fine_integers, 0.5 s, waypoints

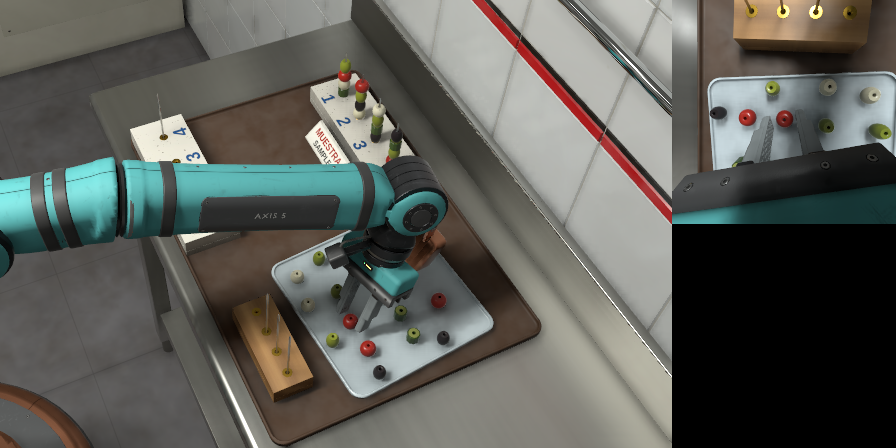R 631 -363 36, -36 0 -93, 0 100 0, 30. Camera 109 -810 1132, 44 42 -79, 74 -67 5
63085,-36344,3602,43,-27758,-44,3046

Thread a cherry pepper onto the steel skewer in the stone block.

63088,-36338,2602,49,-27763,-49,2746
